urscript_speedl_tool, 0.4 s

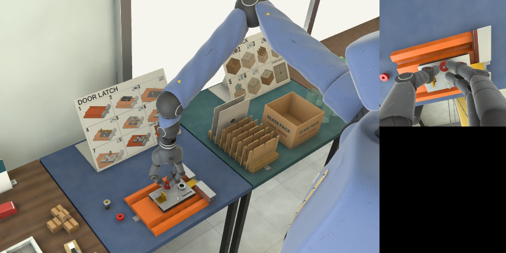R -2 1209 1139, 1 100 1, 93 -1 37, 12, tips 0 -18 177, 15 17 178, -15 16 178. Base. Camera 1283, 4 64 77, 100 -7 0

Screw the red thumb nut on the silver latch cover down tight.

speedl(in_tool([-0.004, 0.002, 0.000, 0.00, 0.01, -1.87]), a=5)
rq_move(235)
set_thumb([0.000, 0.000, 0.000])
set_index([0.000, 0.000, 0.000])
set_middle([0.000, 0.000, 0.000])
set_base([0.000, 0.000, 0.000])
